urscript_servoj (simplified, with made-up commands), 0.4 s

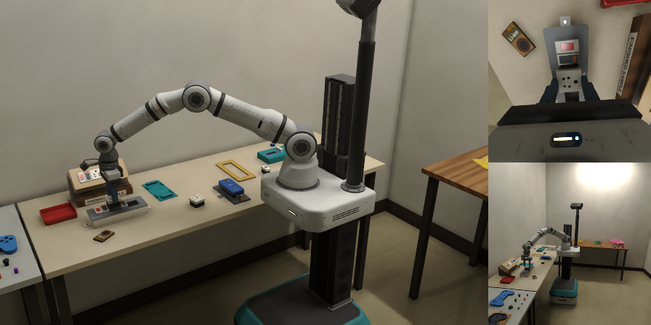R joints 31 59 63 0 57 149, 656 -361 851, 1 -1 -100, 0 -100 1, 44. Torso joints 493. Base. Camera 1077 1235 1697, -49 -77 -41, -84 54 -1
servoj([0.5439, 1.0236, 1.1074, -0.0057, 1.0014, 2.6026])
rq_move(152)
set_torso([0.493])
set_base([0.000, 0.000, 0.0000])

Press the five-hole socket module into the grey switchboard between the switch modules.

servoj([0.5444, 1.0642, 1.1080, -0.0060, 0.9613, 2.6059])
rq_move(175)
set_base([0.000, 0.000, 0.0004])
